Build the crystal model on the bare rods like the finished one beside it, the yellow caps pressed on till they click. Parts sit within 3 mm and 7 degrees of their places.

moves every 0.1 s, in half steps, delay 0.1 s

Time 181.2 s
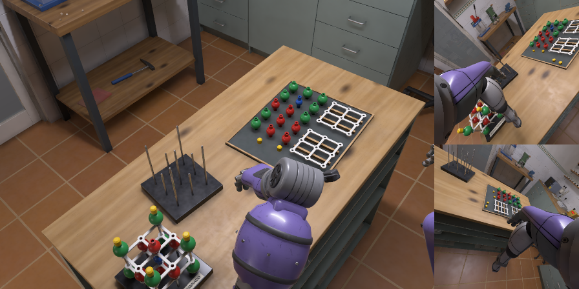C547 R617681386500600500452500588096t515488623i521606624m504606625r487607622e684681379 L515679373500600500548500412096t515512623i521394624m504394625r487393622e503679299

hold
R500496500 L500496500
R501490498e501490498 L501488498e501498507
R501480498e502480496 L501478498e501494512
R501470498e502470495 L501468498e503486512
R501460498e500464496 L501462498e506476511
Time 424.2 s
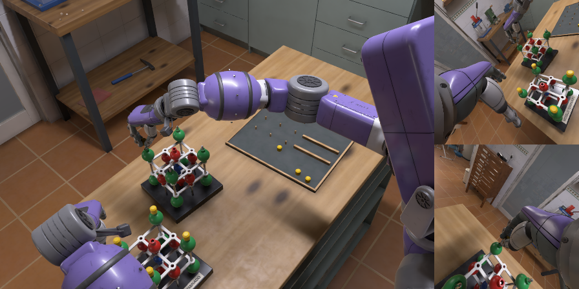C547 R439692434484598506409483537004t515538624i524552625m506562626r490543556e544659433 L432677352500600500530500405096t515512623i521394624m504394625r487393622e486661285

R502506501
R500510500501500503500
R500514500i499498499m500491496
R500518500
R500516500
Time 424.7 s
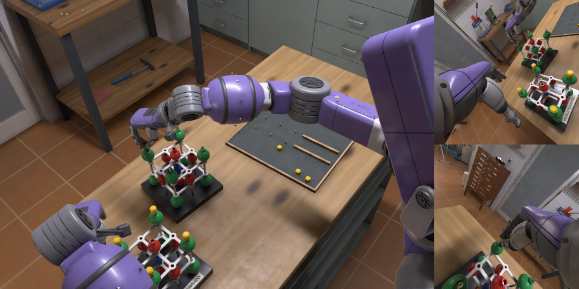C547 R439695434481598507409480537004t515538624i523552625m506562625r490543556e545661433 L432677352500600500530500405096t515512623i521394624m504394625r487393622e486661285

R500510500
hold
hold
Rt500505498i500499499m500496498
Rt501500500i500500501m500499500
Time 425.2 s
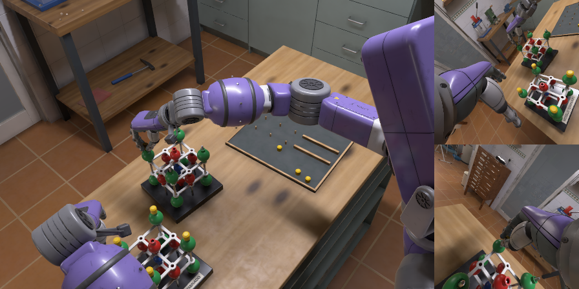C547 R439697434481598507409480537004t515538624i523552625m506562625r490543556e545662433 L432677352500600500530500405096t515512623i521394624m504394625r487393622e486661285

Rt500499500i500501500m500501500
Rt500498500i500502500m500502500
Rt500498500i500503500m500502500
Rt500497500i500504500m500503500
Rt500492500i500513500m500508500r500499504
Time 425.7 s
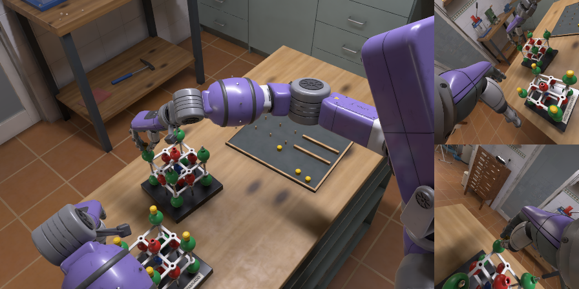C547 R439697434481598507409480537010t515535624i524555625m506564626r490543556e545662433 L432677352500600500530500405096t515512623i521394624m504394625r487393622e486661285

Rt500491500i500513500r500499505
Rm500504500r500499505
Rm500499500r500499505
Rm500497500r500499505
hold
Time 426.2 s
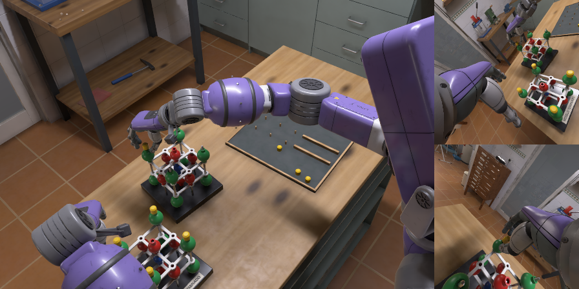C547 R439697434481598507409480537028t515526624i524568625m506570626r490541563e545662433 L432677352500600500530500405096t515512623i521394624m504394625r487393622e486661285

R498500499495500496500
R493498496490500488500
R487494494484500483500
R486494491482498482500
R487494485479498488500
